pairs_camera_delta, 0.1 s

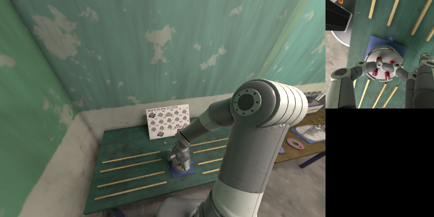R 116 368 769, 0 78 62, -47 -55 69, 13, tips 0 -20 158, 30 113 167, 0 16 161, -30 109 169. Base. Camera 864, 0 -78 -63

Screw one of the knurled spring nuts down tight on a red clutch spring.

position x=+1 y=+0 z=+0 rotation rx=+0.0 ry=+19.9 rz=+16.0 grip=-13 thumb thumb_x=+0 thumb_y=+9 thumb_z=-5 index index_x=+0 index_y=-1 index_z=+1 middle middle_x=+0 middle_y=-15 middle_z=-8 ring ring_x=+0 ring_y=-6 ring_z=+4 | base forward=+0 left=+0 turn_left=+0.0
